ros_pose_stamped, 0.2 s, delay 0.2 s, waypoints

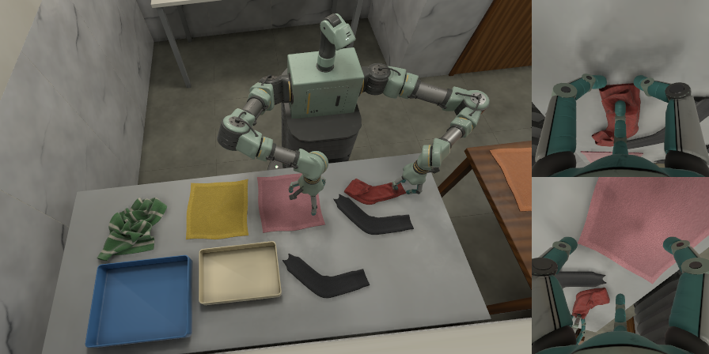R 453 -113 919, 0 0 -100, -100 -8 0, 129, tips 0 -73 147, 63 36 147, -63 36 147. L 411 305 816, 1 -11 -99, 82 57 -6, 44, tips 0 30 146, 27 -16 146, -25 -15 146. Base. Camera 955 -269 2029, -48 0 -88, 9 99 -5
right_pose: {position: {x: 0.4530, y: -0.1132, z: 0.9186}, orientation: {x: 0.736, y: -0.677, z: -0.002, w: 0.000}}
right_gripper: {position: 0.1295}
right_thumb: {thumb_x: 0.0000, thumb_y: -0.0731, thumb_z: 0.1467}
right_index: {index_x: 0.0630, index_y: 0.0362, index_z: 0.1470}
right_middle: {middle_x: -0.0627, middle_y: 0.0362, middle_z: 0.1468}
left_pose: {position: {x: 0.4111, y: 0.3048, z: 0.8163}, orientation: {x: 0.461, y: 0.885, z: -0.048, w: 0.031}}
left_gripper: {position: 0.0445}
left_thumb: {thumb_x: 0.0000, thumb_y: 0.0305, thumb_z: 0.1463}
left_index: {index_x: 0.0267, index_y: -0.0157, index_z: 0.1461}
left_middle: {middle_x: -0.0254, middle_y: -0.0147, middle_z: 0.1463}
base: {forward: 0.0000, left: 0.0000, turn_left: 0.000}

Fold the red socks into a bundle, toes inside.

right_pose: {position: {x: 0.4535, y: -0.1130, z: 0.9187}, orientation: {x: 0.736, y: -0.677, z: -0.002, w: 0.000}}
right_gripper: {position: 0.1299}
right_index: {index_x: 0.0634, index_y: 0.0363, index_z: 0.1469}
right_middle: {middle_x: -0.0631, middle_y: 0.0363, middle_z: 0.1468}
left_pose: {position: {x: 0.4106, y: 0.2999, z: 0.8126}, orientation: {x: 0.462, y: 0.885, z: -0.052, w: 0.029}}
left_gripper: {position: 0.0339}
left_thumb: {thumb_x: 0.0000, thumb_y: 0.0247, thumb_z: 0.1461}
left_index: {index_x: 0.0236, index_y: -0.0137, index_z: 0.1461}
left_middle: {middle_x: -0.0194, middle_y: -0.0116, middle_z: 0.1465}
base: {forward: -0.0008, left: 0.0000, turn_left: 0.000}
